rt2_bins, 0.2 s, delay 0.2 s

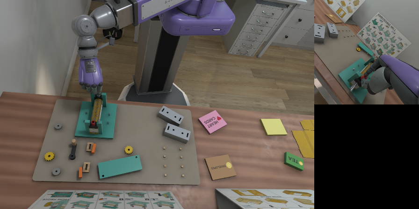R 378 -446 118, 0 3 -100, 100 3 0, 0, tips 15 39 121, 16 61 122, 7 32 70, -8 29 64, -17 31 57. Base. Camera 885 -458 766, -52 28 -81, 23 96 18

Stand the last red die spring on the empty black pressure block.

0 128 128 124 128 128 128 255 128 128 128 128 128 128 128 128 128 128 128 128 128 128 128 128 128 128
